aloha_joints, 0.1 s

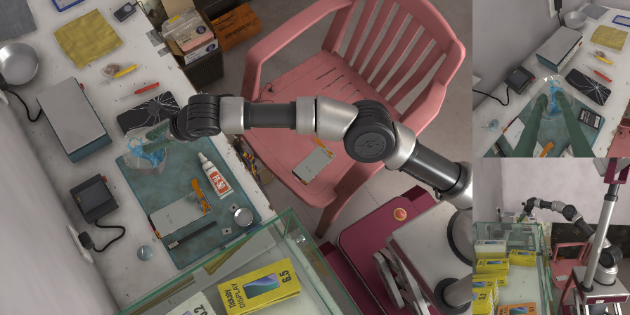R joints -32 59 38 41 -39 52 11, 638 593 1066, 38 42 -82, 74 -67 0, 16. Torso joints 174. Camera 45 680 2442, 31 -16 -94, -52 -85 -2
[-0.562, 1.029, 0.672, 0.715, -0.684, 0.911, 0.188, 0.16, 0.174]

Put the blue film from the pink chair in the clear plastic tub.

[-0.557, 1.010, 0.674, 0.726, -0.678, 0.919, 0.188, 0.16, 0.174]
